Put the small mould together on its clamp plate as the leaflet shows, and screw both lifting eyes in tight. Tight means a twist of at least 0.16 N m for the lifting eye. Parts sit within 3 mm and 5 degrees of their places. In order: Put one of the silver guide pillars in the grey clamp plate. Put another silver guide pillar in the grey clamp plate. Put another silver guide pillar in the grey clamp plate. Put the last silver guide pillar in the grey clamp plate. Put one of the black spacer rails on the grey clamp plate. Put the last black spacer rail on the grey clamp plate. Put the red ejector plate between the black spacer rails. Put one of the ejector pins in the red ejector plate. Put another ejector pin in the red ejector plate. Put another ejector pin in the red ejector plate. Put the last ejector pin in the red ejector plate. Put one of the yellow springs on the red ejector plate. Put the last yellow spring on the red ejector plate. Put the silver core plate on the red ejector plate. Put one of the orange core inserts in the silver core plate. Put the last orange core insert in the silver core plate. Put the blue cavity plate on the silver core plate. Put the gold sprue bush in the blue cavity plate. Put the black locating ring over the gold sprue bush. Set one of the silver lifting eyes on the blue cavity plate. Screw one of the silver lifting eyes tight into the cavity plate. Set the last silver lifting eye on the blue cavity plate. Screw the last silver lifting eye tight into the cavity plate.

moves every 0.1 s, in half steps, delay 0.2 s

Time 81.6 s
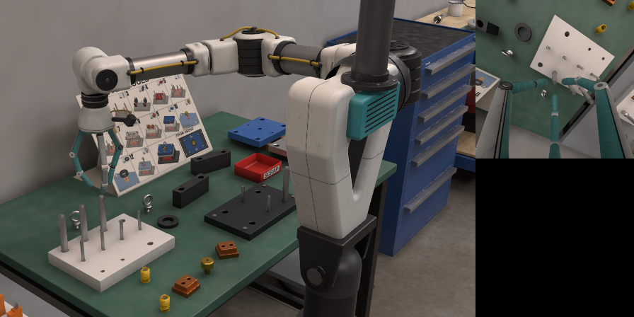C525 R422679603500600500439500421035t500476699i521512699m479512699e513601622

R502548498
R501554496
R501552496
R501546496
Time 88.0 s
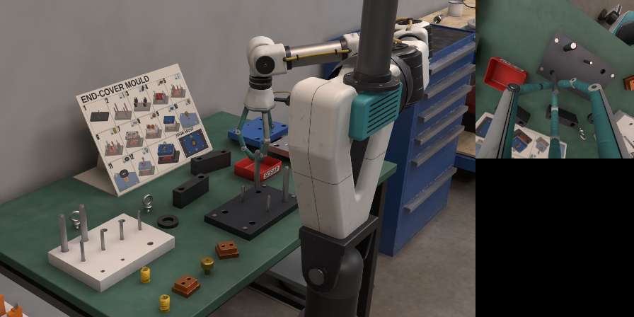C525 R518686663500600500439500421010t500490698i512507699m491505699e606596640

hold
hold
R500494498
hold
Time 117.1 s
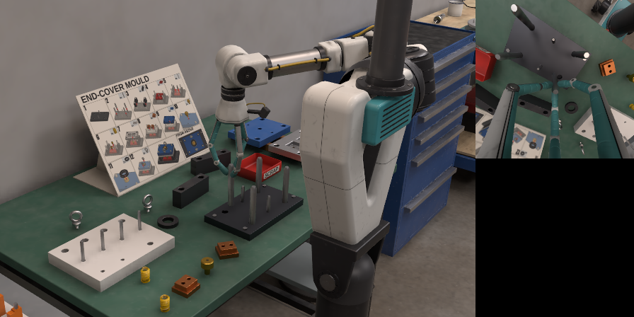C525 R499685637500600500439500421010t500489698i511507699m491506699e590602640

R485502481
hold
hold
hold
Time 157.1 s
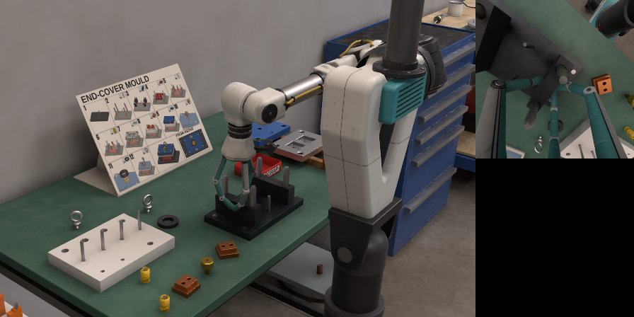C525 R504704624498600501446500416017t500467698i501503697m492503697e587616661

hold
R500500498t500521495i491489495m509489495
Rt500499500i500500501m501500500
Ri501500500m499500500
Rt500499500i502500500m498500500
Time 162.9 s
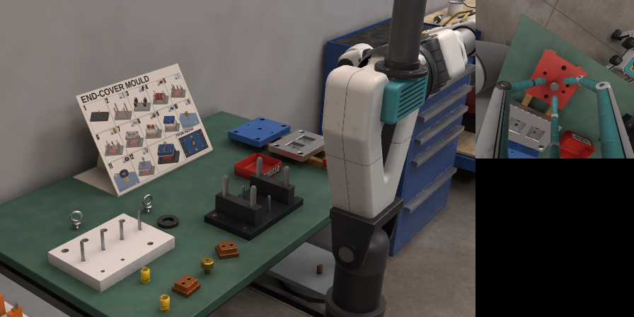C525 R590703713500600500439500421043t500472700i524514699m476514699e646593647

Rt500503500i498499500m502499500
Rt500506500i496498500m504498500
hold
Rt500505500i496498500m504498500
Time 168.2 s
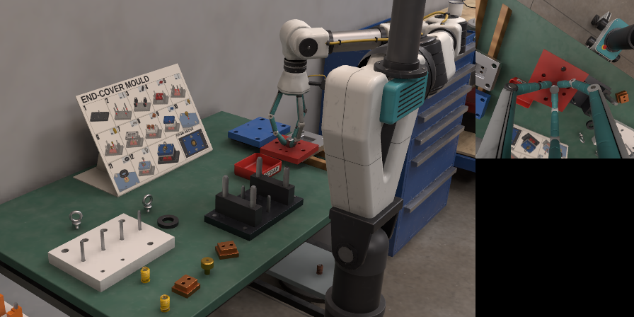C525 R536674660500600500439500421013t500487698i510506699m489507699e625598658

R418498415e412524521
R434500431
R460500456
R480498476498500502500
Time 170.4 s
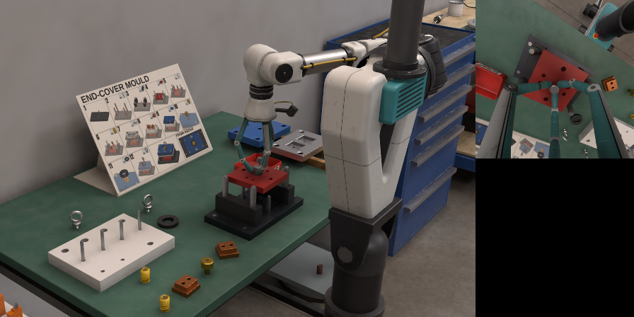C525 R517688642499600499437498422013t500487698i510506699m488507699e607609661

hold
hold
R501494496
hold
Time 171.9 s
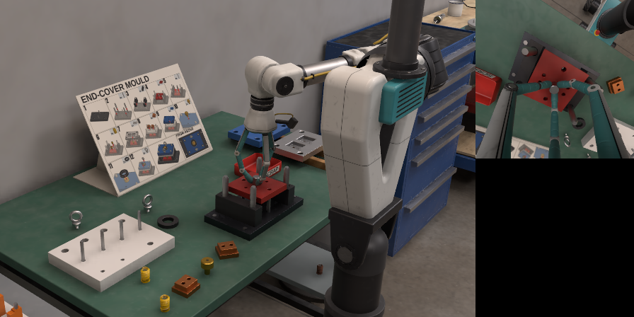C525 R517693642498600499436498423013t500486698i510506699m488506699e608610661

R500506498
R500506498
hold
hold
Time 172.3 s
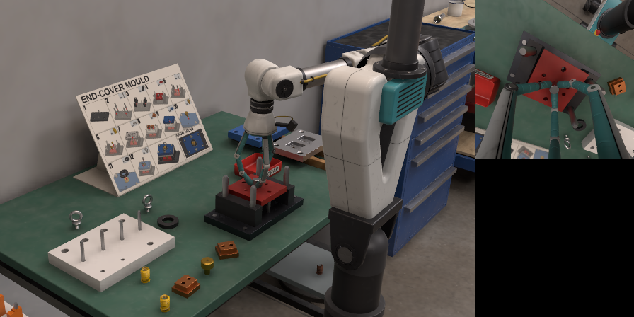C525 R517695642498600499436498423013t500486698i510506699m488507699e608611661

hold
R501494496
hold
Rt499527489i466480480
R501504496
R501524496
R501540496
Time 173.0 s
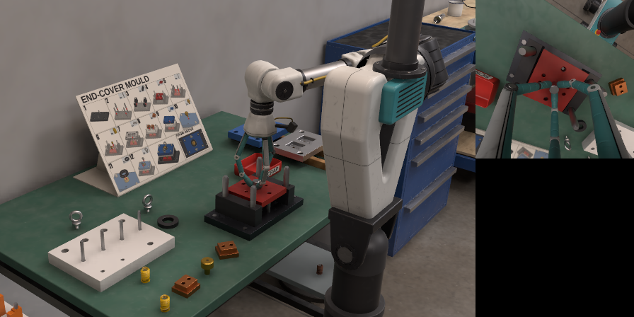C525 R517696642498600499436498423013t500486698i510506699m488506699e608612661

R502548498
R501540496
hold
hold
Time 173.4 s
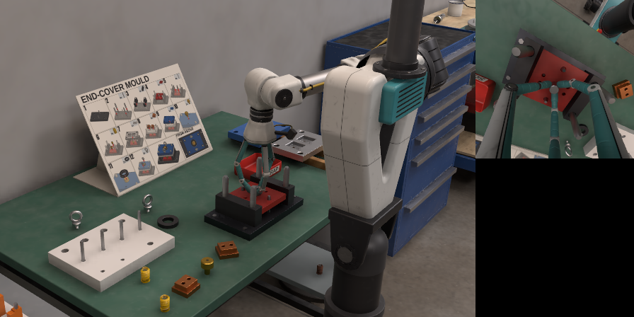C525 R517703642498600499436498423013t500486698i510506699m488506699e607615660

hold
Rt499527489i466481481m537475478
hold
R502496498
R502498498
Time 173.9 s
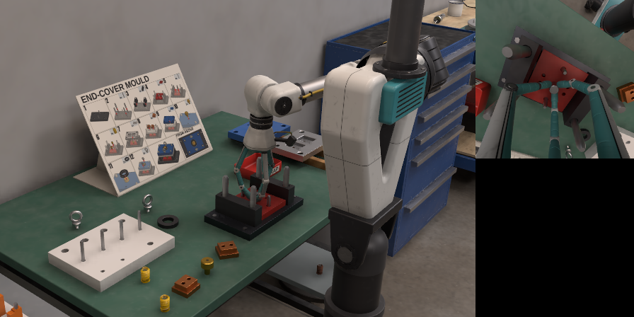C525 R517705642498600499436498423013t500486698i510506699m488506699e607615660

R500502498e500492502
Re500492502
Rt499527489i467481481
Rt499527489
Rt499527489
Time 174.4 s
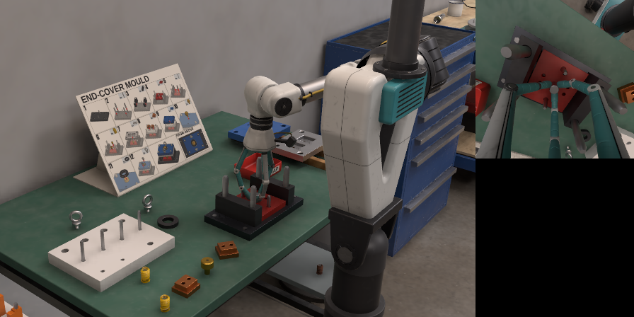C525 R517706642498600499436498423013t500486698i510506699m488506699e607615660

Rt499527489
Rt499527490i467481482
R500494498t499527490
Rt499527489
Rt499527489
Rt499528489m537475478
R502498498t499517494i479488491m523484489
Rt500503499i496498499m504497499
Rt500499500i501500500m499500500
Rt500499500i501501500m499500500
Rt500498500i501501500m499500500
Rt500498500i501501500m499501500
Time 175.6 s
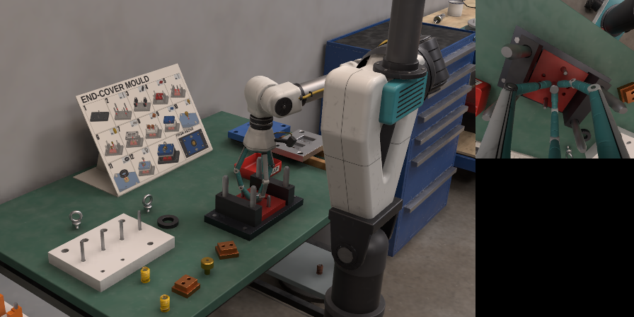C525 R517706642498600499436498423018t500484699i512507699m486508700e607615660

Rt500493500i508504499m493504499
Ri507504500m493504499
R499498496m495503499
Rm499501500
hold
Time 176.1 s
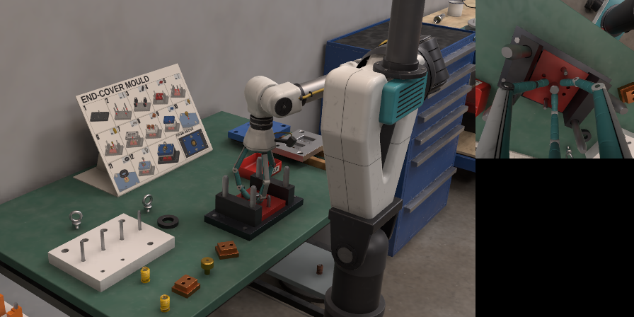C525 R517706642498600499436498423033t500477699i519511699m480512699e607615660

Ri501500500
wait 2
R502470498t500503500i496498500m503498500
R502440498m504498500
R502400498t500503500m504498500
R496378493t500502500i496498499m504498499
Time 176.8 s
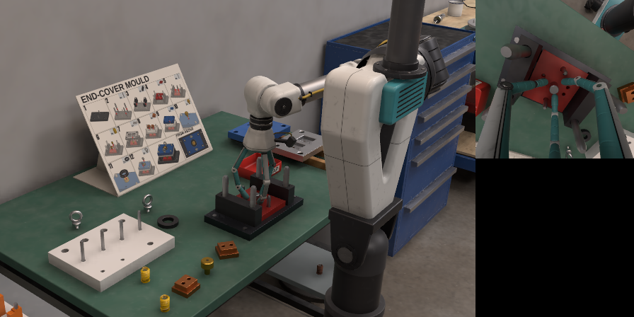C525 R517704642498600499436498423030t500479699i518510699m481511699e607613660

R471376482502502500500t500512497i485491495m515491495
R442392468502506498500t500501500i498499500m502499500
R409430450500508498500t500509497i490494496m511493496e398496512
R385462441500510498500t500494502i509505503m492504503e370508506
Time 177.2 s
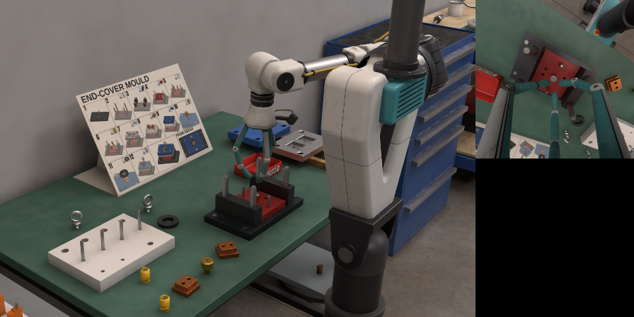C525 R515685640497600499436498423008t500487697i508504697m492505696e604608662

R373486433500510498500e356516496
R370494430502512498500
R368498430502512500500t500499501m497502501
R370498430502512500500
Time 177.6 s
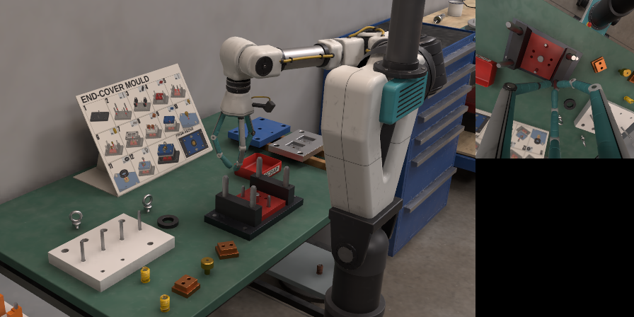C525 R497679631498600499431498427021t500482699i515508699m486508699e580610662

R368498430500512500500
R368496430500512500500
R368496430500512500500
R370500430502510502500e374498437
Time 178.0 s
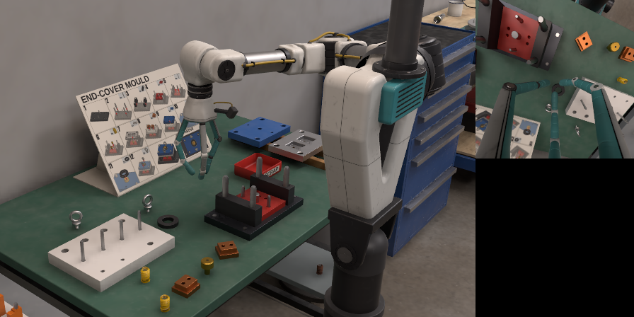C525 R475679620500600500426500432023t500482700i516509700m485509700e556613655

R374510431502510502500
R384524437502510502500
R414548453500508502500
R449562470500506502500
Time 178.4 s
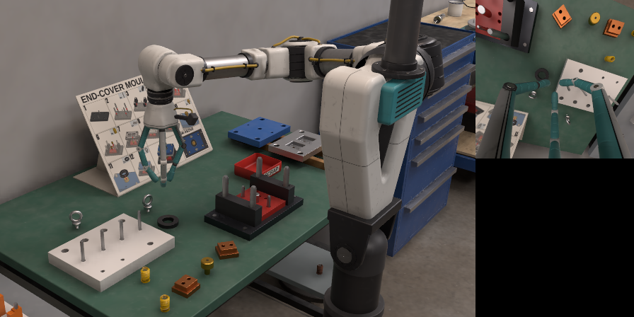C525 R456679611500600500423500436023t500482700i516509700m485509700e539613647

R479552486
hold
hold
hold
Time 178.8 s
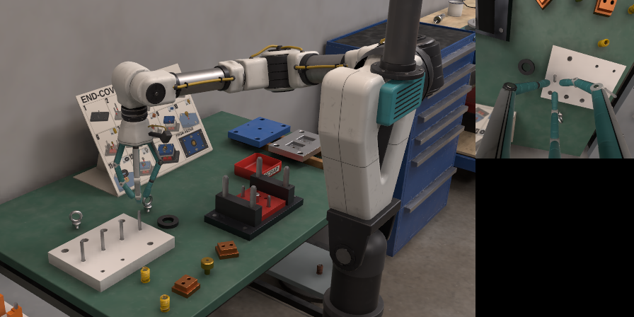C525 R444689605501600500420501440023t500482700i516509700m485509700e530617638

hold
R503516497
R503534497
R503552497
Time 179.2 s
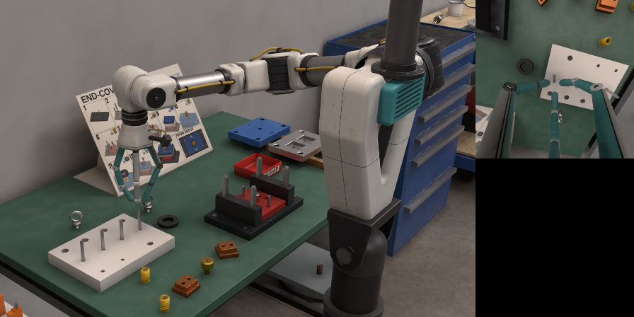C525 R444689605500600500420500440023t500482700i516509700m485509700e530618638

R502558498
R501558496
R501552496
R499532496
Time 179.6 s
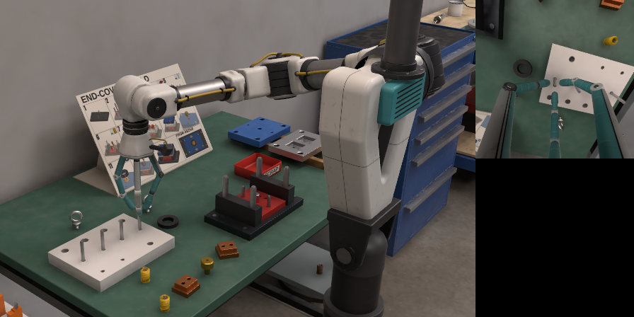C525 R444697605500600500420500440023t500482700i516509700m485509700e530621637

hold
hold
R502500498t500503500i497499500m503499500
Rt500506500i495498500m505497500
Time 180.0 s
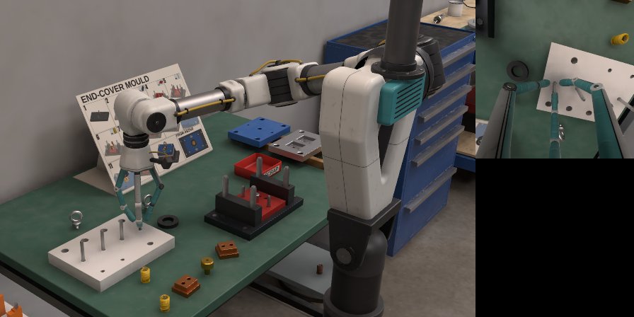C525 R444704604500600500420500440023t500482700i516509700m485509700e531624636

Ri495497500
Rt500506500i496497500m504497500
Rt500506500i496497500m504497500
Rt500506500i496497500m505497500
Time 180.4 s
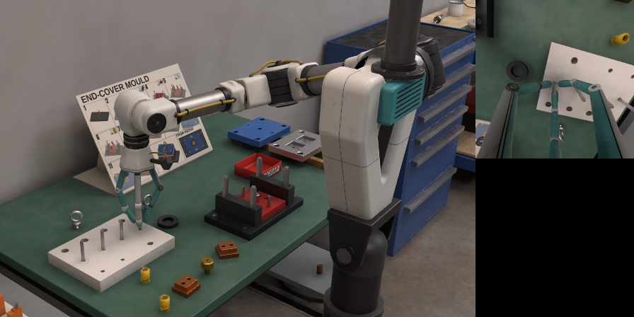C525 R444704604500600500420500440012t500488700i511507700m489506700e531625636

Rt500506500i495498500m505497500
Rt500503499i497498499m503498499
Rt500507497i492495496m508495496
R500498498t500510495i487492493m514492493
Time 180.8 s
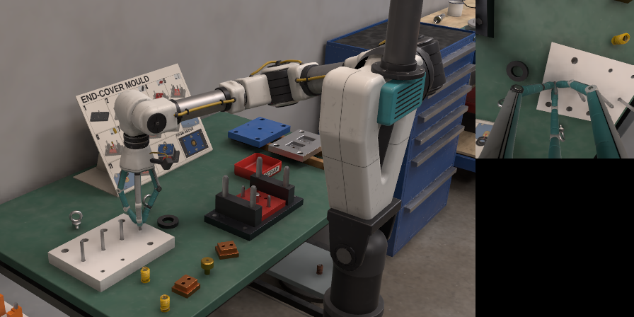C525 R444704605500600500420500440005t500493701i508505700m492505701e531625636

Ri487493494m513493494
hold
hold
R502480498i488493495e501486506
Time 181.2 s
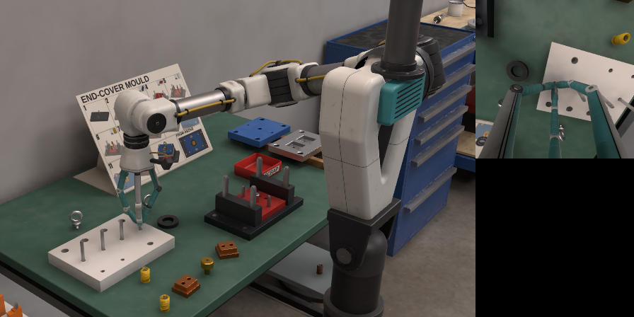C525 R444704605500600500420500440003t500494699i508504699m493504700e531625636

R502462498e498476509
R502444498
R501434496
R499412496
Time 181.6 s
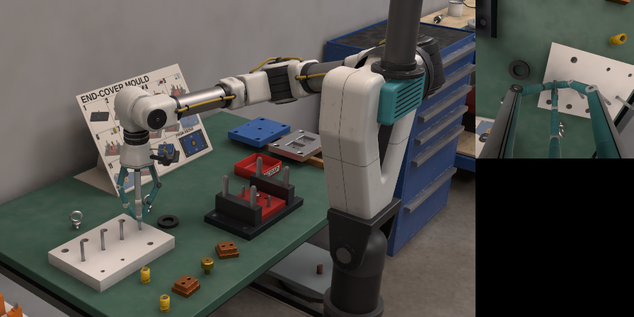C525 R445699605500600500420500440003t500494699i508504699m493504700e531622637

R502388498
R506372501
R520370506
R549396520
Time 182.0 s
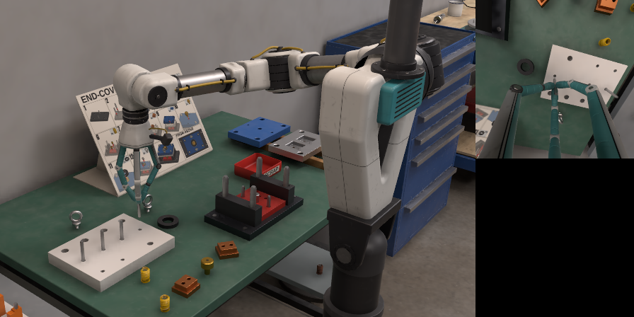C525 R445683605499600500420500440003t500494699i508504699m493504700e530614639

R584430537e570468558
R611464549
R625484557
R627494556
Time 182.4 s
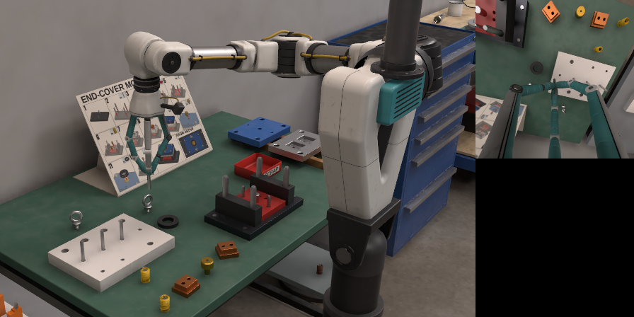C525 R456669610499600501420500440003t500494699i508504699m493504700e539608648

R627496556
R628498554
R629498556
R629498556
